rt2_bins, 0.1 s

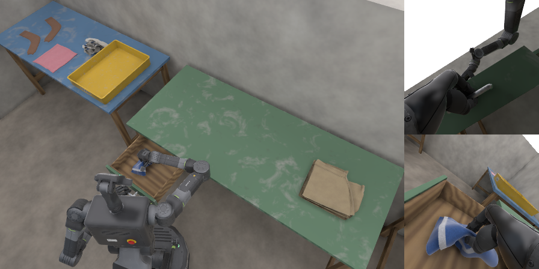R 498 26 778, 9 19 -98, 55 81 21, 5, tips 13 30 124, 22 50 126, 5 49 127, -13 49 123, -27 49 109. L 310 103 714, 67 -66 -34, -25 24 -94, 0, tips 15 -39 123, 22 -49 125, 5 -44 121, -12 -47 121, -27 -46 108. Base. Camera -380 -519 2458, 55 8 -83, 6 -100 -6

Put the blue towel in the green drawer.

0 127 126 127 130 127 128 255 128 128 128 128 128 128 128 128 128 128 128 128 128 128 128 128 128 128 128 128 128 255 128 128 128 128 128 128 128 128 128 128 128 128 128 128 128 128 128 128
